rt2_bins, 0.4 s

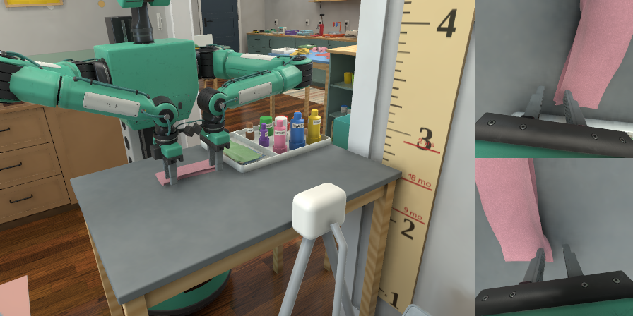R 469 -121 27, -7 0 -100, 100 -2 -7, 31. L 474 29 26, -7 0 -100, -100 2 7, 33. Base. Camera 1348 -435 489, -77 48 -41, 55 83 -5

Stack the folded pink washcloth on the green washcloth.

0 128 128 121 128 128 128 184 128 128 121 128 128 128 179 128 128 128
